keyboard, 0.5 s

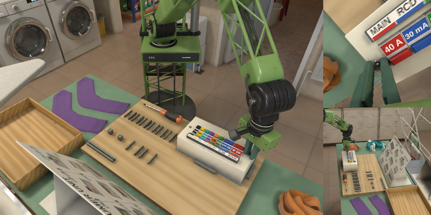R 265 628 474, 0 100 0, -53 0 85, 14. Base. Camera 720, -2 66 75, 100 3 0

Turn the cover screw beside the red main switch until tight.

> a1 w2 q19
